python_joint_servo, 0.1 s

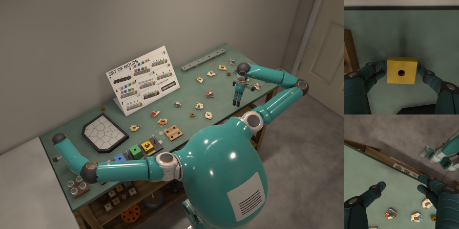R joints -38 91 86 134 -69 99 100, 287 -390 109, 0 -1 -100, -51 86 0, 67, tips 0 -43 145, 12 42 147, -12 42 147. L joints 107 97 -90 68 -73 81 -9, 512 589 20, 0 0 -100, 100 -5 0, 69, tips 0 44 145, 12 -42 146, -12 -43 146. Torso joints 353. Base. Camera -500 495 1354, 57 -31 -76, -55 -83 -7
right.servo_j([-0.662, 1.596, 1.509, 2.336, -1.203, 1.731, 1.752])
right.gripper.move(0.067)
right.move_thumb(0.000, -0.043, 0.145)
right.move_index(0.012, 0.042, 0.147)
right.move_middle(-0.012, 0.042, 0.147)
left.servo_j([1.874, 1.695, -1.570, 1.180, -1.266, 1.412, -0.165])
left.gripper.move(0.069)
left.move_thumb(0.000, 0.044, 0.145)
left.move_index(0.012, -0.042, 0.146)
left.move_middle(-0.012, -0.043, 0.146)
torso.move(0.353)
base.move(0.000, 0.000, 0.000)

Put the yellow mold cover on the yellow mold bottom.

right.gripper.move(0.068)
left.gripper.move(0.065)
left.move_thumb(0.000, 0.040, 0.145)
left.move_index(0.012, -0.038, 0.146)
left.move_middle(-0.012, -0.039, 0.146)
